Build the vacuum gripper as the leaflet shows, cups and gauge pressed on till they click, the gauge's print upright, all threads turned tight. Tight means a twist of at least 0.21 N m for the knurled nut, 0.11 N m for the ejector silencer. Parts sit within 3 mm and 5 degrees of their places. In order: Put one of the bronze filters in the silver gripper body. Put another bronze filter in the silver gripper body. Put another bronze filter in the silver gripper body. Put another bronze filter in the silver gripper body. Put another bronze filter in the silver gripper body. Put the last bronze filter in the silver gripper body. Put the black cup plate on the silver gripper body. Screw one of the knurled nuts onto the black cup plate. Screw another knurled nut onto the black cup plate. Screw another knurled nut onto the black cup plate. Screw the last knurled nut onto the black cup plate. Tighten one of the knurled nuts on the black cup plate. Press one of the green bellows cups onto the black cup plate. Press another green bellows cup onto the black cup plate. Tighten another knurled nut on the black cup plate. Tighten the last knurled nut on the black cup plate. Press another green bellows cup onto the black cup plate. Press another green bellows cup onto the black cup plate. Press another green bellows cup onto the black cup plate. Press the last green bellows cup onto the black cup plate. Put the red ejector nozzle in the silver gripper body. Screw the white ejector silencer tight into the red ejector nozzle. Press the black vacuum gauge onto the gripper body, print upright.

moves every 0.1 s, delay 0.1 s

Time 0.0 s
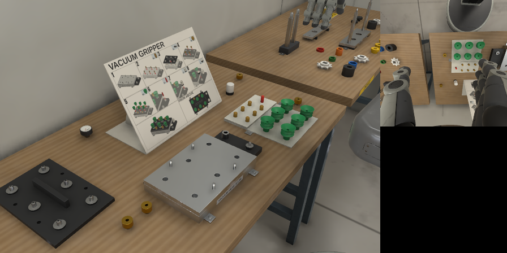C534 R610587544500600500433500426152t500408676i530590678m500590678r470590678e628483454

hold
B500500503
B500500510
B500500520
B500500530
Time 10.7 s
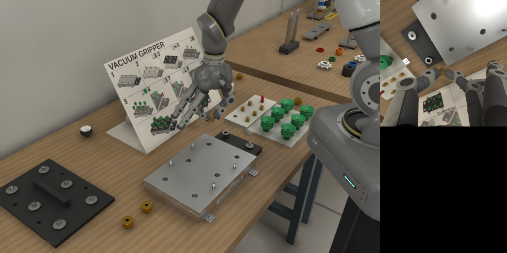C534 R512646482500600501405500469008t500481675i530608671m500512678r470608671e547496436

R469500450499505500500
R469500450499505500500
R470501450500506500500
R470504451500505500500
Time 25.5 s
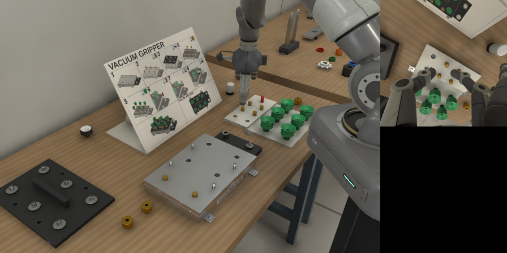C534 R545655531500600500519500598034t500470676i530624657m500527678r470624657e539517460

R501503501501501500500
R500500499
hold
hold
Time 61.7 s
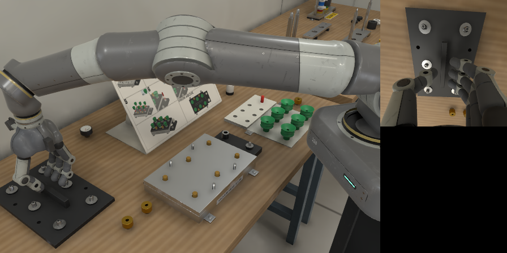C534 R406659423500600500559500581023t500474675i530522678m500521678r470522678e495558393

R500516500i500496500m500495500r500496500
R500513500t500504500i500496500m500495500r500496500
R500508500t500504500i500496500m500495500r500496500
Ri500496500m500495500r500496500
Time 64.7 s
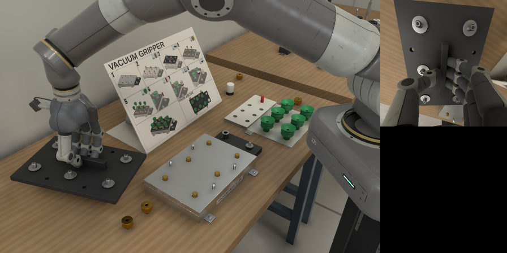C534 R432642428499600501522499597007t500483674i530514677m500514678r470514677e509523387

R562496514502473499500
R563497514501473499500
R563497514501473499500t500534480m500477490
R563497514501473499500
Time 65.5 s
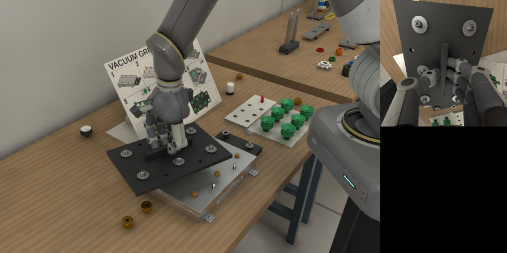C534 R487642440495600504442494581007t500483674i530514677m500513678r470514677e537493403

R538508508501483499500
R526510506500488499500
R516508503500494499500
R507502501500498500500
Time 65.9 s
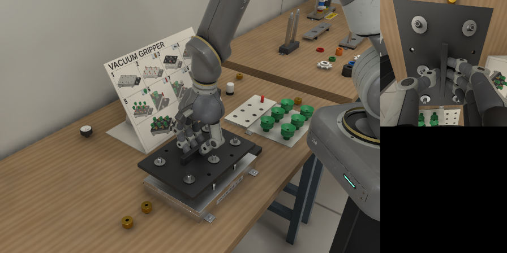C534 R504646444494600504422493563007t500483674i530514677m500513678r470514677e544490412

hold
hold
R500498500
R500499500500500499500
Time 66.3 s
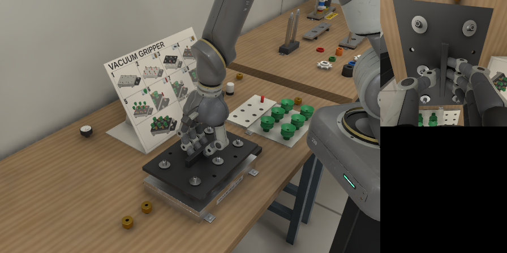C534 R506647444494600504421493561007t500483674i530514677m500513678r470514677e544490413

R501500499500501498500
R501501499
R500502499
R500502500
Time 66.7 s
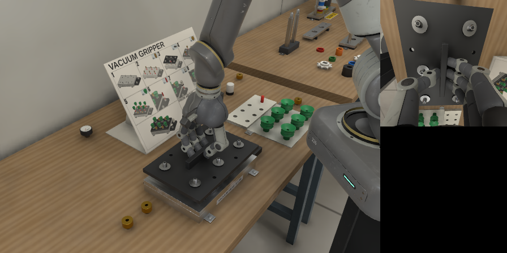C534 R506649444496600504422495562007t500483674i530514677m500513678r470514677e542491413

R500502500
R500502499t500534481m500476489
R501502499
R501502500
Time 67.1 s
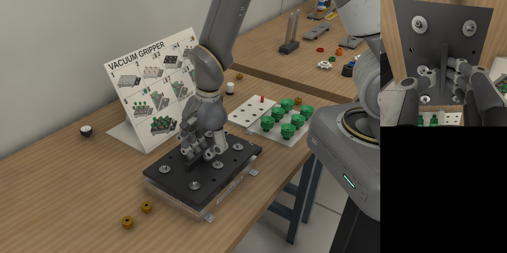C534 R506651444496600504422495562007t500483674i530514677m500513678r470514677e540492414

R501502500
R500502500
R500502500
R501502500
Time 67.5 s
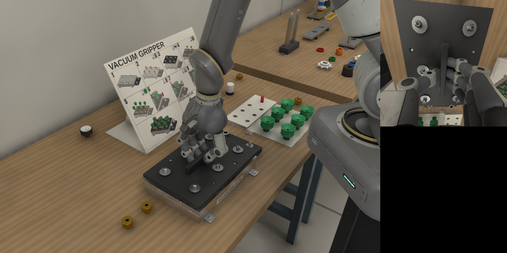C534 R506653444496600504422494562007t500483674i530514677m500513678r470514677e538494415

R501502500
R501502500
R500502500
R500501499
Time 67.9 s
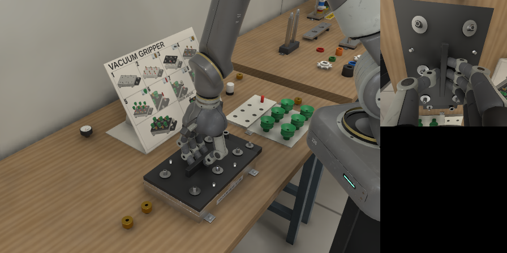C534 R506656444496600504422494562007t500483674i530514677m500513678r470514677e537495417

R500497500
hold
hold
hold
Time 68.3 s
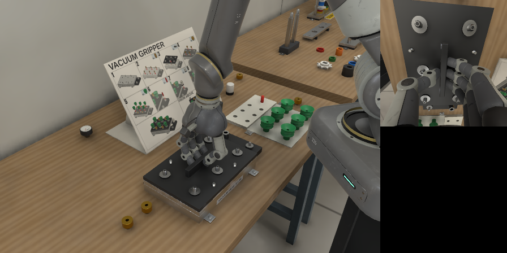C534 R506656444496600503422494562007t500483674i530514677m500513678r470514677e537495417

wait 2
R501499499t500519491i500489495m500486494r500488495
Rt500502500i500499500m500499500r500499500
Rt500499500i500501500m500501500r500501500
Rt500498500i500502500m500502500r500503500
Rt500497499i500503499m500503499r500503499
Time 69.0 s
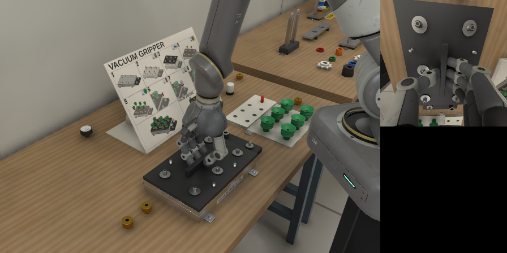C534 R506655444496600504422494562010t500481675i530515678m500515678r470515678e537495417

R500498500t500494500i500507500m500508500r500507500
R500490500499500500500t500493501i500507500m500508500
R500482500499500499500t500495501m500506500
R500483501498500497500t500498501m500502500
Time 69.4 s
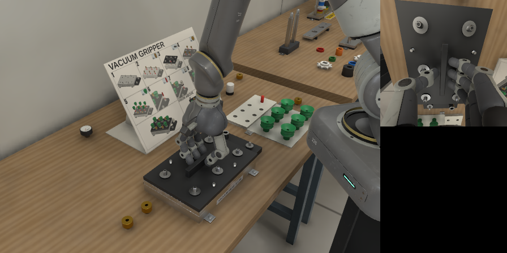C534 R506654444496600503422495562021t500477675i530521678m500521678r470521678e539494416

R499489500497500496500r500501500
R499495501r500501500
R500498501499500499500
hold
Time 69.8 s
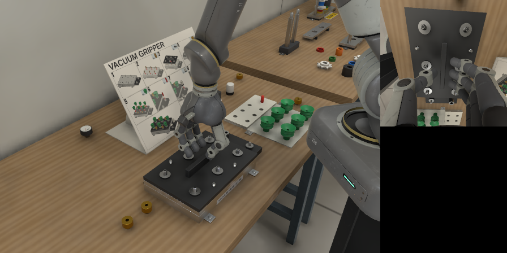C534 R506648444500600500422500562026t500474676i530523678m500524678r470523678e541492413

hold
hold
hold
hold
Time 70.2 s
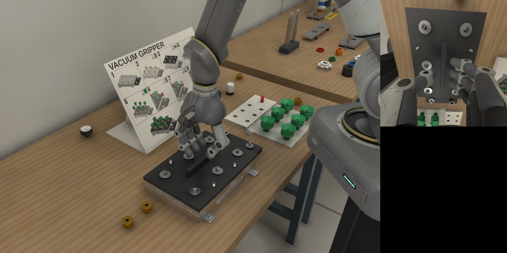C534 R506648444500600499422500562026t500474676i530523678m500524678r470523678e541492413

R500501500
hold
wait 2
Rt500497501i500505502m500503501r500505502
Rt500481506i500526505m500519505r500523504
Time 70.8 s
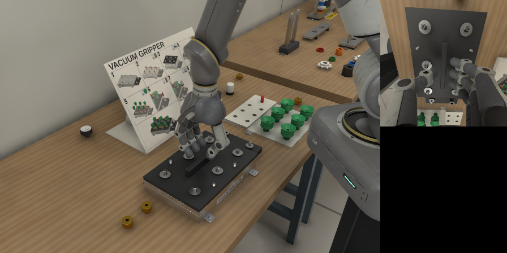C534 R506648444500600499422500562026t500474676i530523678m500524678r470523678e541492414

Rt500456506i500561502m500543505r500557502
Rt500441500i500584485m500557500r500580488
Rt500452496i500567481m500549495r500571480
Ri500536483r500542481
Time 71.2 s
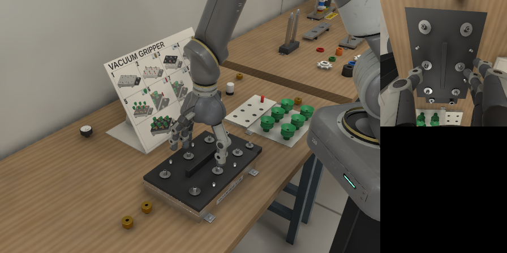C534 R506648444500600500422500562117t500431682i530593677m500571683r470589679e541492414

Rt500483495i500516489
Rt500491497i500513490r500513490
hold
R498498498t500506499m500492500
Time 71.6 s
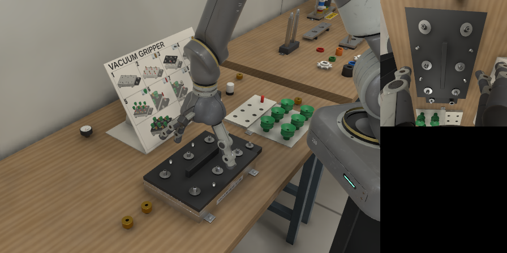C534 R506648444500600500422500562152t500408677i530621660m500590678r470620661e541492414

R493495494500499500500t500511500m500489500
R487494489t500511499m500489499
R482496484500499500500t500509499m500490499
R477498479500498500500t500508499m500489499
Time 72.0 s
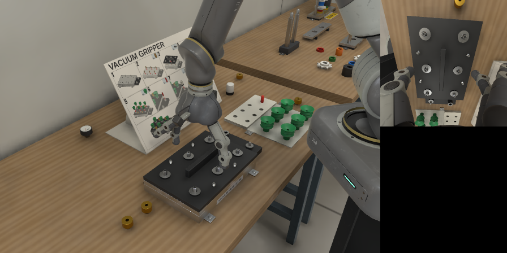C534 R502646441500600500421500561135t500419676i530625657m500578678r470624657e541491411

R473499475500497500500t500507500m500488500
R470499473t500507500m500488500
R469501472500498500500t500507500m500487500
R469505473500497500500t500507499m500487500
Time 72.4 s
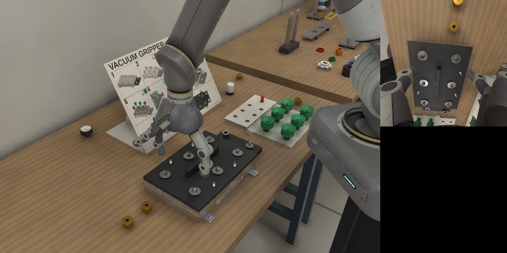C534 R490646429500600500419500559113t500427676i530625657m500564678r470624657e537493404

R469508473500497500500t500508499m500487500
R471511475t500508500m500487501
R475513477500498501500t500509500m500488500
R480516482t500510500m500488500
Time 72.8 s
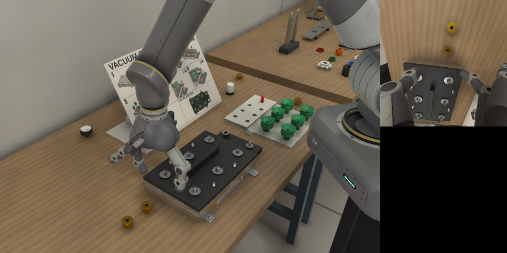C534 R477650418501600500417501556089t500435676i530625657m500548678r470624657e529499397

R485517487499499501500t500510500m500488500
R490516491t500510500m500495500
R494513494500499501500t500510500m500495500
R497509497t500512500
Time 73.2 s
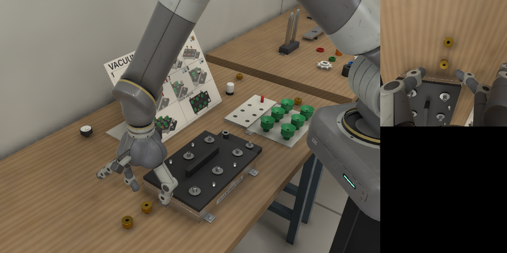C534 R471657413500600500416501554067t500446676i530625657m500537678r470624657e522505395

Rt500512500
Rt500512500
Rt500503499m500492498
Rt500515497i500497503m500474493r500497502
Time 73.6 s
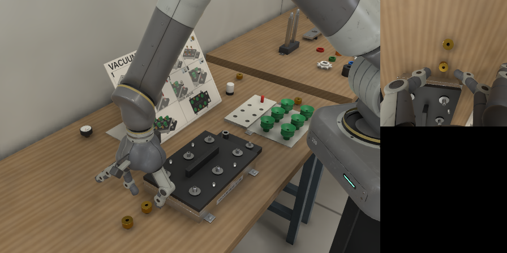C534 R470659412500600500416500554053t500459676i530625657m500535678r470624657e521507395

R499504500t500505500i500500499m500495500r500500499
R499511501i500500499m500499502r500501499
R499516501500500499500t500502501i500502498m500502503
R499516500t500503501
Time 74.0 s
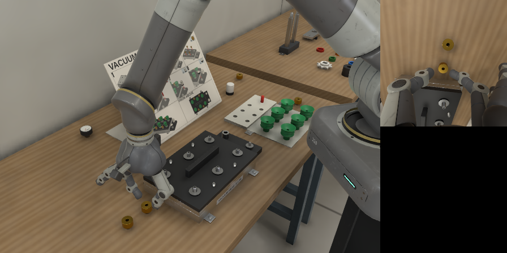C534 R470662412500600500416500554036t500465675i530623658m500525677r470624657e519508395

R500514500t500504500m500496500
R500511501t500504500m500496500
R500508501t500505500m500501500
hold
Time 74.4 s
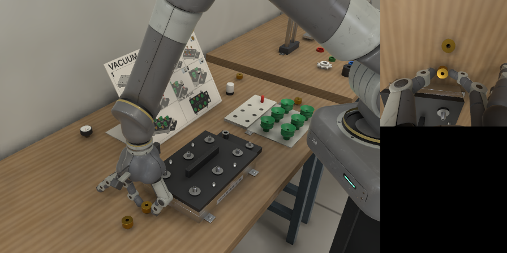C534 R469668413501600500416501554029t500469676i530625657m500521678r470625657e515513396

Rt500505500
Rt500502499m500497499
Rt500506498i500494505m500489497r500494505
Rt500510496i500493506m500481493r500493506
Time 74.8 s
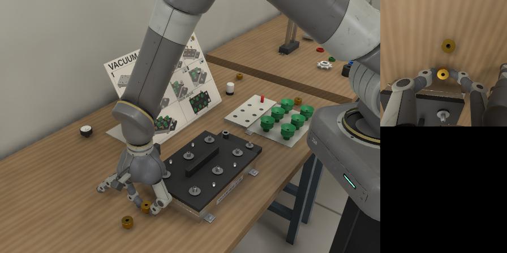C534 R469669412500600500416501554026t500473675i530625657m500522678r470625657e515513396

Rt500513496i500493506m500479492r500493506
Ri500492506r500492506
Rt500513496i500492506r500492506
Ri500492506r500492506
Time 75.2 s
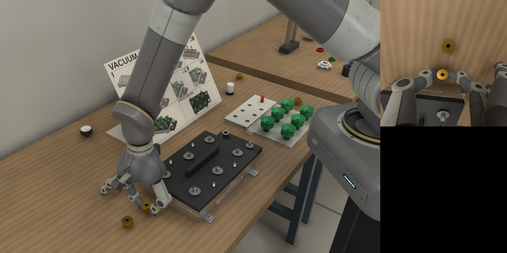C534 R469669412500600500416501554021t500474675i530616664m500519677r470615665e515513396

Ri500492505r500492505
Ri500492505r500492505
Ri500492505r500492505
Ri500492505r500492504
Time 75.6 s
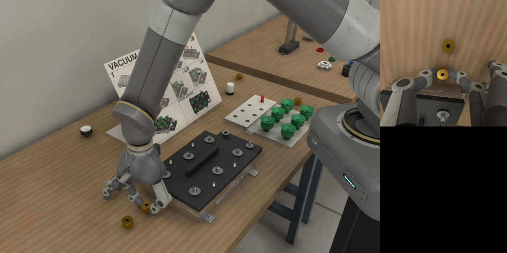C534 R469669412500600500416501554021t500474675i530606671m500519677r470606671e515513396

R500493500
R500483500
R502471503500497500500r500496502
R504461509500492500500
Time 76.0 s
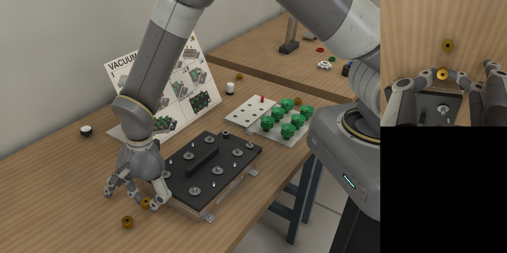C534 R469664412500600500415500553021t500474675i530599675m500519677r470599674e517511395

R507461517500485500500
R511469526500477500500
R514480531500472499500
R514488534500470499500
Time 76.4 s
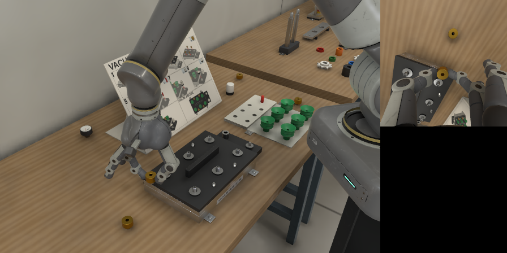C534 R473648421500600500404500528021t500474675i530599675m500519677r470596676e528500401

R514494533500470500500
R515499533500470500500
R514503531500472500500
R511506527500476500500
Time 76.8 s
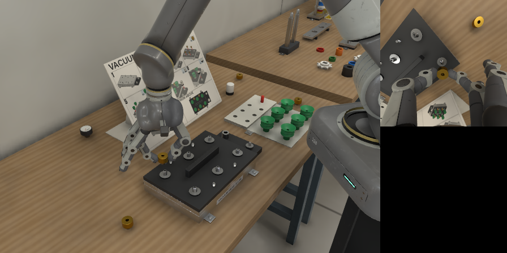C534 R480646436500600500402500481021t500474675i530599675m500519677r470596676e533497413

R509508521501481500500
R507510516501486500500
R504508509500491500500
R502504504
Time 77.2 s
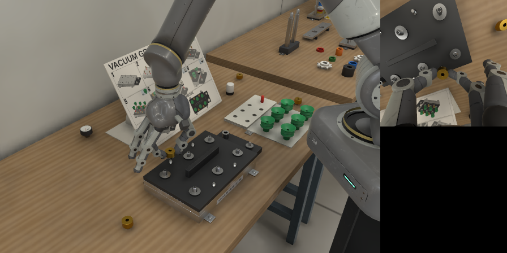C534 R484650445500600500410500456021t500474675i530599675m500519677r470596676e534498422

hold
hold
hold
R499501500
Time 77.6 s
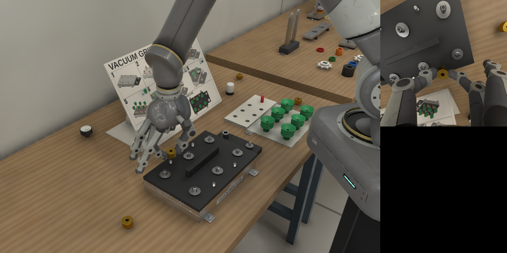C534 R484651445500600500411500455021t500474675i530599675m500519677r470596676e534499423

R499502501
R499504501
R499505500
R499504500
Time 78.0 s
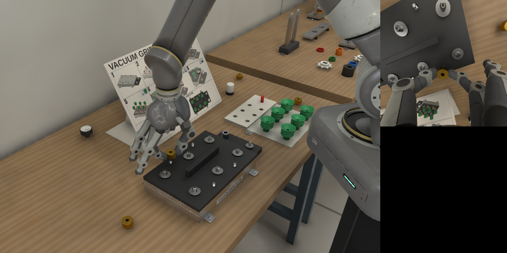C534 R484652445500600500411500455021t500474675i530599675m500519677r470596676e533500424

R500504500
R501505500
R500505500
R500503500
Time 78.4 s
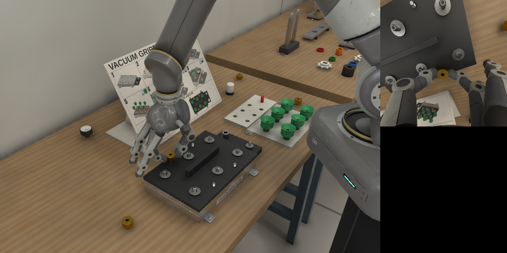C534 R483655445500600500411500455021t500474675i530599675m500519677r470596676e531501424

R500499500
hold
R500500500
hold
hold
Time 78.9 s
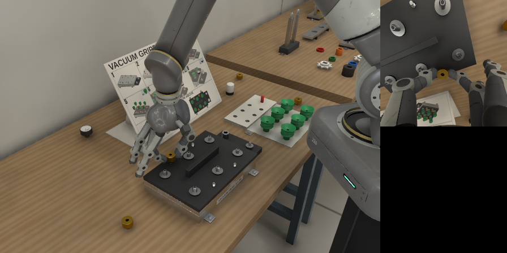C534 R483655445500600500411500455021t500474675i530599675m500519677r470596676e531501424

hold
R500500500500499500500t500509497m500487495r500499500
R500500500500498500500t500503499m500496499r500499500
Rt500499500m500501500r500501500
Rm500499500r500501500
R501499500500501500500m500499500
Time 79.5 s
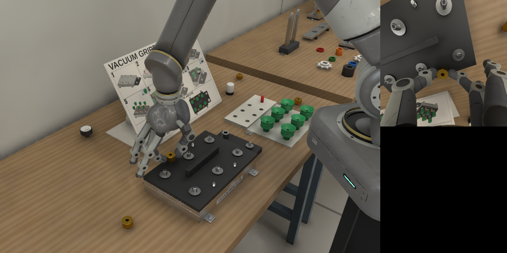C534 R483654445500600500412500453024t500473675i530599675m500520677r470595676e531501425

R503498499t500501500
R515498494
R523499492m500497499
R510500501t500503500m500494498
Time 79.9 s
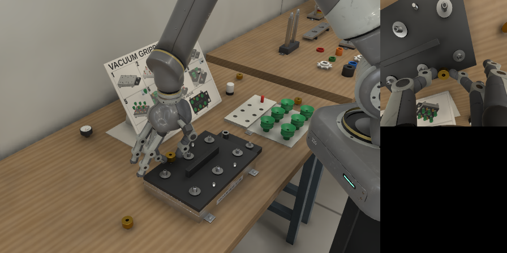C534 R486654444499600500411499454028t500473675i530599675m500524679r470596676e533500424

R491500513m500491497
R487500523m500490497
R491500527m500488496
R485500512m500486496
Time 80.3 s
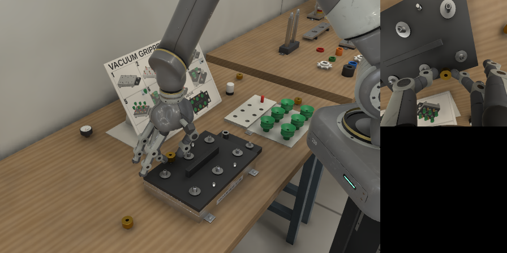C534 R485654447499600500412499453028t500475675i530599675m500527679r470596676e533500426

R476500491m500487496
R488500482i500505497m500499499r500505497
R509501482t500499500i500514491m500507502r500516491
R515501474m500509503
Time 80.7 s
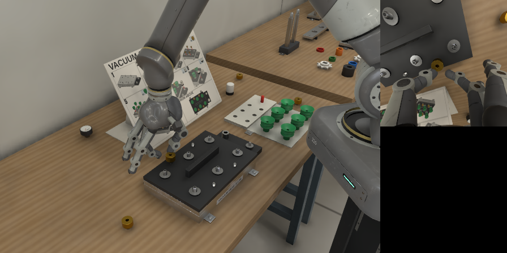C534 R478654448500600501411500454017t500473676i530600675m500513675r470597676e530503425

R510501470t500505499m500507502
R515500487t500508499
R525500510t500508498r500501499
R513499520t500502499i500505497r500505496
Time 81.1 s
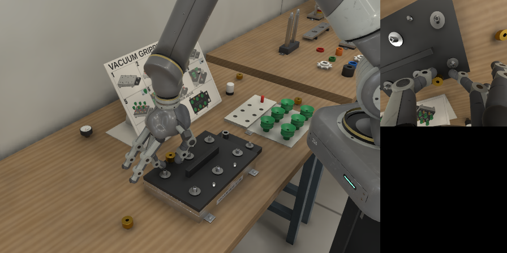C534 R485654439500600500411500454026t500473676i530612666m500522677r470611668e532500421

R491500518t500499500i500508494m500501500r500509493
R485501523i500507494m500499500
R490501527
R484500511500501500500i500503498m500494499
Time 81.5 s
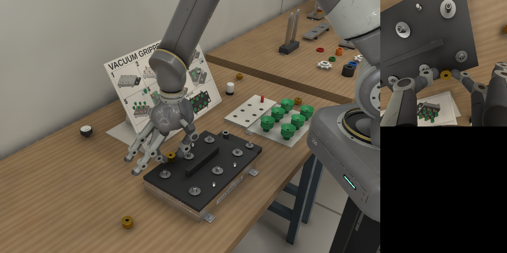C534 R485654447500600500412500453030t500475675i530618663m500528679r470619662e533501426

R474500490i500502498m500494499r500501499
R487500480i500503497m500499500r500503498
R510500481i500505495r500503497
R515500475
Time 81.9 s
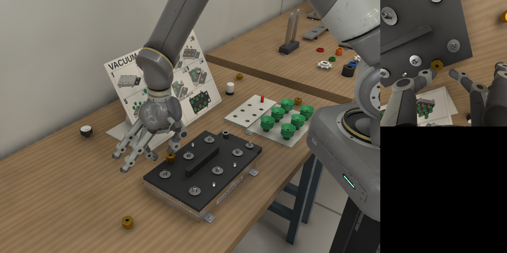C534 R478654448500600500411500454028t500471676i530618662m500523678r470621660e530503425

R509501472t500506499r500501499
R515501488t500507499m500501500
R525500510t500507498
R513499520t500502499i500501500
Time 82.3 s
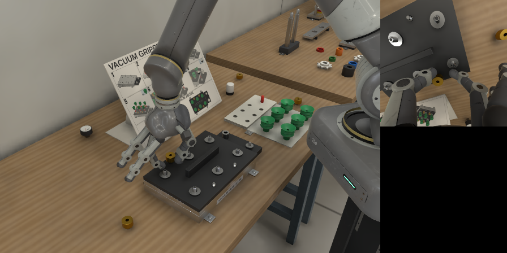C534 R485654439500600500411500454027t500473676i530623658m500523678r470624658e532500422

R491500518r500501500
R485501522t500498501i500501500
R490501526m500495499
R484500511m500494499
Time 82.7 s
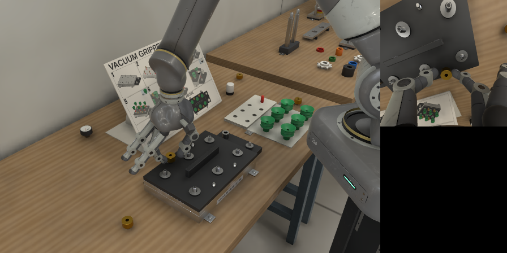C534 R485654447500600500411500454030t500475675i530625657m500529679r470625657e533501426

R474499490i500501499m500494499
R487500480m500499500
R509501481
R515501475t500504499m500501500
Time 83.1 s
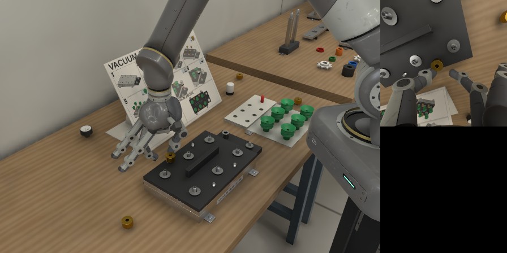C534 R478654448500600500411500454029t500470677i530623659m500523678r470623658e530503426

R509501472t500506498
R515500488t500507498
R525500509t500508498
R513500519t500503499
